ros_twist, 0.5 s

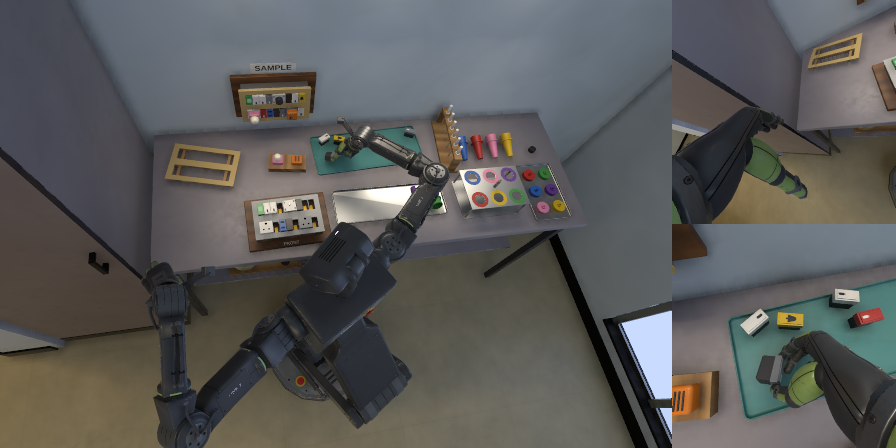R 503 -404 34, 16 58 -80, 41 -77 -48, 30, tips 14 23 124, 24 77 126, 5 59 122, -10 43 56, -22 41 51. L 302 356 305, 0 0 -100, -100 0 0, 96, tips 15 12 123, 21 -106 124, 4 -106 125, -13 -107 122, -28 -104 102. Base. Camera -131 301 1377, 26 -35 -90, -63 -77 11

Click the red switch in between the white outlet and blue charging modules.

right_twist: {linear: {x: 0.000, y: 0.000, z: 0.000}, angular: {x: 0.00, y: 0.00, z: 0.00}}
right_gripper: {position: 0.059}
right_thumb: {thumb_x: -0.006, thumb_y: -0.063, thumb_z: 0.007}
right_index: {index_x: 0.003, index_y: 0.061, index_z: 0.005}
right_middle: {middle_x: 0.000, middle_y: 0.041, middle_z: 0.005}
right_ring: {ring_x: 0.000, ring_y: -0.002, ring_z: 0.006}
right_little: {little_x: -0.001, little_y: -0.002, little_z: 0.004}
left_twist: {linear: {x: 0.000, y: 0.000, z: 0.000}, angular: {x: 0.00, y: 0.00, z: 0.00}}
left_gripper: {position: 0.096}
left_thumb: {thumb_x: 0.000, thumb_y: 0.000, thumb_z: 0.000}
left_index: {index_x: 0.000, index_y: 0.000, index_z: 0.000}
left_middle: {middle_x: 0.000, middle_y: 0.000, middle_z: 0.000}
left_ring: {ring_x: 0.000, ring_y: 0.000, ring_z: 0.000}
left_little: {little_x: 0.000, little_y: 0.000, little_z: 0.000}
cmd_vel: {linear: {x: 0.000, y: 0.000}, angular: {z: 0.000}}
